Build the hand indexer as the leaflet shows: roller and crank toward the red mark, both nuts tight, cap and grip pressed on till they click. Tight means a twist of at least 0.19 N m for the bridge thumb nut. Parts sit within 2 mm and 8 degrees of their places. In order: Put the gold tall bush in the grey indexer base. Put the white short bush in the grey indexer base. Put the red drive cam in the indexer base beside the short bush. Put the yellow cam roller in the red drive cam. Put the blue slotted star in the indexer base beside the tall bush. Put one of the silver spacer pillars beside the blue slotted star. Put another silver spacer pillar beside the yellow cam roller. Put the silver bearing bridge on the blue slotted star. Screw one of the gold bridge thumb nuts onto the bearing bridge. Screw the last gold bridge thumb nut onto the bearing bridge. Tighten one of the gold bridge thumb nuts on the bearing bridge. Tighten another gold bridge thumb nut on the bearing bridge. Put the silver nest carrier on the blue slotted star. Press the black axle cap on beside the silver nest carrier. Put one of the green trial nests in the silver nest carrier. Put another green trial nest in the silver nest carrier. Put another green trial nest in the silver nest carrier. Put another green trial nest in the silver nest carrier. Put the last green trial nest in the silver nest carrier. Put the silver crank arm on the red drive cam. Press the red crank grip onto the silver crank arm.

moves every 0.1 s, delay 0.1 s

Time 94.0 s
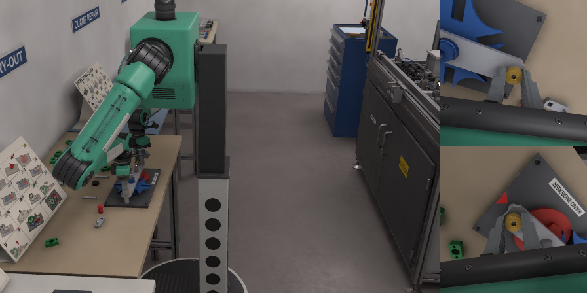C525 R409732713500600498570499428022e435676804 L405732651501600500504500400022e390659562

R504501504501551499513e515504495 L501498504501552500513
R504501504501532499500e503501499 L501498504501533500500
hold
hold
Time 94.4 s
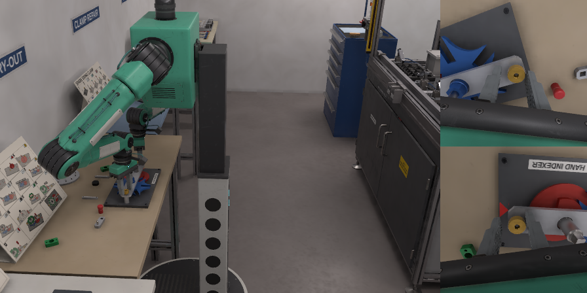C525 R410732715500600499518499402035e443678802 L405732652501600500447500415035e379652566

R501499498500496500500 L500500499501496500500
R500499498500477500500 L500500499500477500500
R500499499500456500500 L501500500500457500500
R500499500500447500500 L501500500500448500500
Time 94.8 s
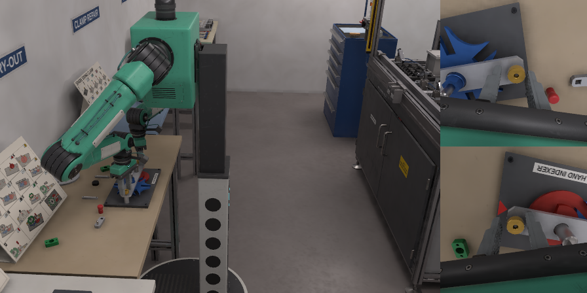C525 R409732714500600500550499413035e436676804 L405732652501600501478501402035e384655563

R500499500499446500500 L501499499499446500500
R501499500499446500500 L501499499499446500500
R501499500499446500500 L501500500500446501500
R501499500500446499500 L501500500500446501500
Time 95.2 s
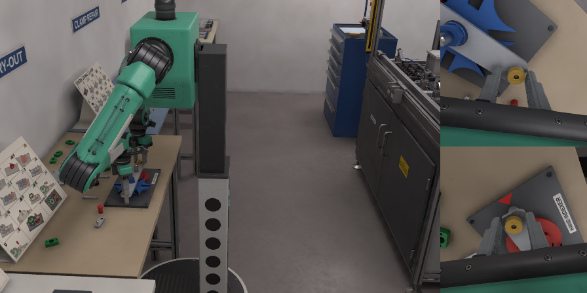C525 R409732714500600499595500468035e425672806 L405732652501600501547500412035e394661560

R500500500500446499500 L501500499499446500500
R500500499499446500500 L501500499499447500500e526512499
R500499499499446500500 L501499500499447501500
R501499499500446500500 L501499500500446501500
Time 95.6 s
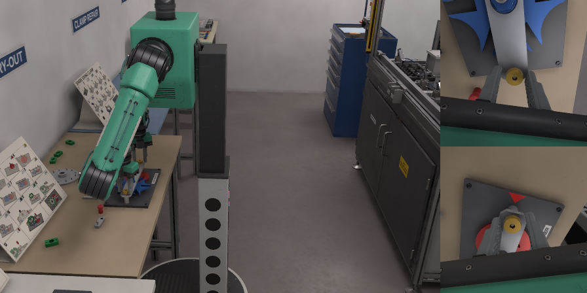C525 R409732714499600499587501549035e411666807 L405732652501600500597499475035e407667559

R501499499500446500500 L502500500500446500500
R501499500500446500500 L501500500500447500500
R500499500500446500500 L501500500499447501500
R500499499500446499500e462478487 L501499500499447501500
